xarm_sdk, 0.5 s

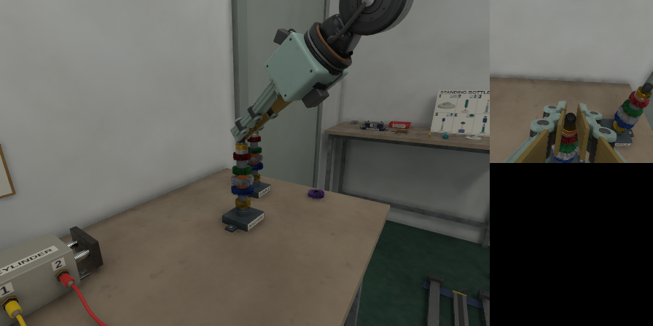R 617 -434 242, 77 -10 -63, -13 -99 0, 17. Camera 266 49 351, 56 -77 -30, -81 -58 -2
arm.set_servo_cartesian([617.1, -434.3, 242.2, -179.8, -51.1, -7.8])
arm.set_gripper_position(81)

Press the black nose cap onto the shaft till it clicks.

arm.set_servo_cartesian([618.2, -434.4, 239.7, -180.1, -49.7, -7.9])
arm.set_gripper_position(0)
